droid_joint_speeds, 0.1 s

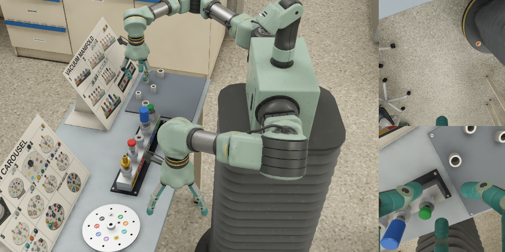R joints 93 56 -92 100 -124 109 -12, 495 -335 1057, 1 0 -100, -94 -34 -1, 50, tips 0 -33 146, 29 16 146, -29 16 147. L joints -9 126 10 130 -84 80 -72, 326 359 1162, 0 0 -100, 0 -100 0, 142, tips 0 82 147, 71 -41 147, -71 -41 147. Torso joints 455. Base. Camera 298 1178 2190, 0 -73 -68, -100 -1 1

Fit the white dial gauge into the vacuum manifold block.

[0.05, 0.31, -0.07, -0.40, 0.02, 0.00, -0.43, 0.65, 0.000, 0.000, 0.000, 0.000, 0.000, 0.000, 0.000, 0.000, 0.000, 0.00, 0.00, 0.00, 0.00, 0.00, 0.00, 0.00, 0.00, 0.000, 0.000, 0.000, 0.000, 0.000, 0.000, 0.000, 0.000, 0.000, 0.000, 0.000, 0.000, 0.00]
